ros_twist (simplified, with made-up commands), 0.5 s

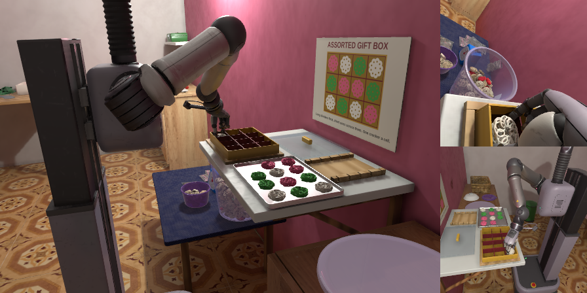R 341 252 36, 0 0 -100, 66 75 0, 25, tips 12 13 105, 13 64 106, 5 37 58, -8 35 51. Base. Camera 102 -879 382, 20 93 -32, 97 -22 -4

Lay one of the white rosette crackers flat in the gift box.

twist: {linear: {x: -0.002, y: -0.004, z: 0.040}, angular: {x: 0.00, y: 0.00, z: 0.00}}
gripper: {position: 0.029}
thumb: {thumb_x: -0.001, thumb_y: -0.009, thumb_z: 0.000}
index: {index_x: 0.000, index_y: 0.013, index_z: 0.000}
middle: {middle_x: 0.000, middle_y: 0.000, middle_z: 0.002}
ring: {ring_x: 0.000, ring_y: -0.004, ring_z: 0.000}
cmd_vel: {linear: {x: 0.000, y: 0.000}, angular: {z: 0.000}}
